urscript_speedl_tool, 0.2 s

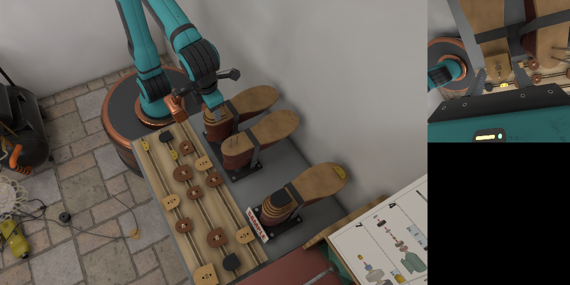R -7 744 554, 14 99 7, 47 -1 -88, 58. Camera 1707, 0 86 50, 100 0 0

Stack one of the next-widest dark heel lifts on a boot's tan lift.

speedl(in_tool([-0.083, -0.012, -0.065, 0.00, 0.00, 0.00]), a=5)
rq_move(120)
